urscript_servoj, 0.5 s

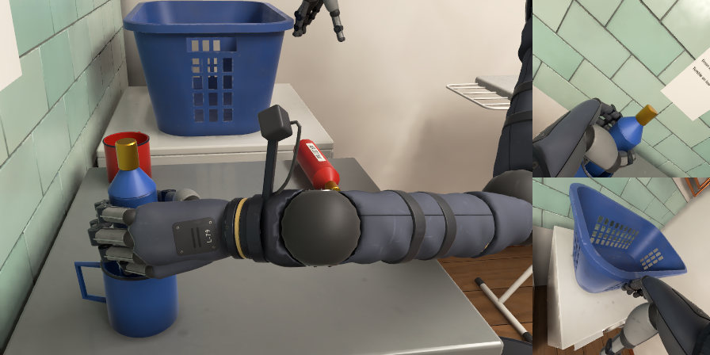R joints 107 6 -96 83 -109 80 -100, 587 72 241, 0 0 -100, 100 0 0, 96, tips 15 -12 123, 21 106 124, 4 106 125, -13 107 122, -28 104 102. L joints -10 44 67 66 91 -49 21, 374 799 153, 94 -27 -20, -27 -96 1, 44, tips 15 -15 124, 21 -73 125, 4 -75 125, -13 -75 121, -28 -71 110. Torso joints 697. Camera -52 1119 413, 55 -73 -40, -80 -60 1
servoj([1.8703, 0.1039, -1.6825, 1.4454, -1.8992, 1.3892, -1.7503]) # right
rq_move(0) # right
set_thumb([0.015, -0.012, 0.123]) # right
set_index([0.021, 0.106, 0.124]) # right
set_middle([0.004, 0.106, 0.125]) # right
set_ring([-0.013, 0.107, 0.122]) # right
set_little([-0.028, 0.104, 0.102]) # right
servoj([-0.1723, 0.7732, 1.1657, 1.1536, 1.5803, -0.8556, 0.3601]) # left
rq_move(137) # left
set_thumb([0.015, -0.015, 0.124]) # left
set_index([0.021, -0.073, 0.125]) # left
set_middle([0.004, -0.075, 0.125]) # left
set_ring([-0.013, -0.075, 0.121]) # left
set_little([-0.028, -0.071, 0.110]) # left
set_torso([0.697])

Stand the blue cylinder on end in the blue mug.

servoj([1.8703, 0.1044, -1.6826, 1.4463, -1.8994, 1.3891, -1.7499]) # right
servoj([-0.1568, 0.7620, 1.1602, 1.1285, 1.5890, -0.8554, 0.3208]) # left
rq_move(177) # left
set_thumb([0.017, -0.041, 0.119]) # left
set_index([0.020, -0.060, 0.123]) # left
set_middle([0.005, -0.066, 0.123]) # left
set_ring([-0.012, -0.071, 0.121]) # left
set_little([-0.028, -0.070, 0.109]) # left
